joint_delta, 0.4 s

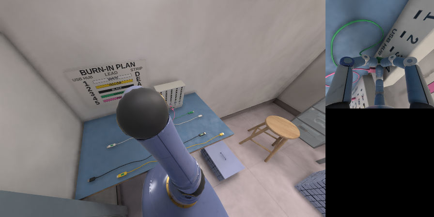R joints -60 20 -54 125 36 18 -20, 519 82 833, 46 0 -89, 89 0 46, 8, tips 0 -14 133, 10 5 132, -9 5 132. Torso joints 394. Base. Camera 13 122 1419, 64 -25 -73, -37 -93 0

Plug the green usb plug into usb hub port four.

R454480462521474494525531t500492498i516511500m483512500 B500500500
